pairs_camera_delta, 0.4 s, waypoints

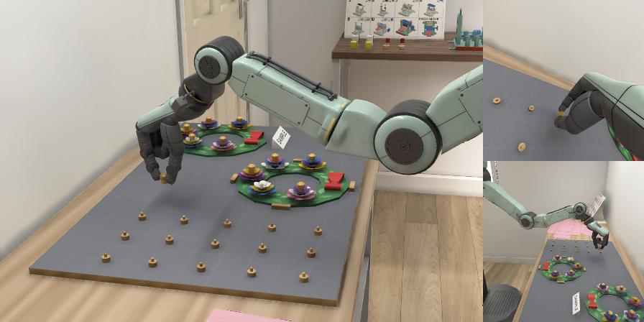R -151 22 1280, -1 93 37, -83 -21 52, 4, tips 19 37 149, 22 68 150, 8 52 87, -13 48 78. Camera 550, -3 -94 -35

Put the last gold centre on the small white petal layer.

position x=+143 y=-24 z=+26 rotation rx=+0.3 ry=-0.3 rz=-0.5 grip=-2 thumb thumb_x=+0 thumb_y=+2 thumb_z=+0 index index_x=+0 index_y=-2 index_z=-1 middle middle_x=+0 middle_y=+0 middle_z=+0 ring ring_x=+0 ring_y=+0 ring_z=+0
